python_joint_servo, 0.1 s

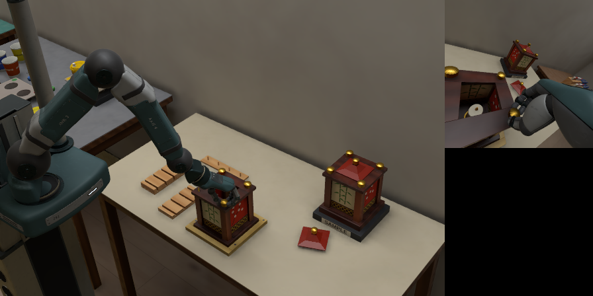R joints -48 40 120 -18 14, 395 401 187, -9 12 -99, 80 60 0, 15, tips 17 32 124, 24 62 125, 5 62 123. Torso joints 753. Base. Camera 1257 -616 1361, -52 62 -59, 80 60 -7
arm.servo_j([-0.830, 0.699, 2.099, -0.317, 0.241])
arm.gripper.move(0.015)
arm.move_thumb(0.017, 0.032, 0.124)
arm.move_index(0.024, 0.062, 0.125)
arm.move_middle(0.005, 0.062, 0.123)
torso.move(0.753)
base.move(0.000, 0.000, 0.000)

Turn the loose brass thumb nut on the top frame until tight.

arm.servo_j([-0.821, 0.703, 2.129, -0.381, 0.407])
arm.gripper.move(0.000)
arm.move_thumb(0.018, 0.060, 0.112)
arm.move_index(0.021, 0.046, 0.119)
arm.move_middle(0.005, 0.051, 0.119)
